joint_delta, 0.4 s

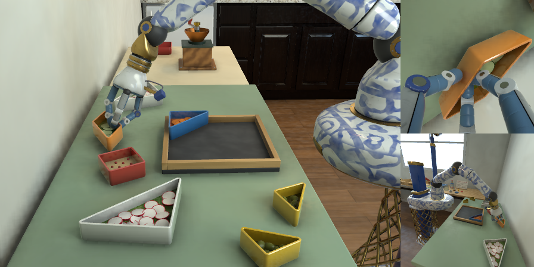R joints 24 56 15 72 16 34 -60, 719 -95 47, 41 25 -87, 76 44 48, 4, tips 0 -16 146, 7 4 146, -6 3 146. Torso joints 531. Base. Camera 553 842 459, -5 -90 -43, -100 6 1

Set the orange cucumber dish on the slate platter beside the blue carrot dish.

R498467497501498530516496t500505498i492496496m507496496 B500500500
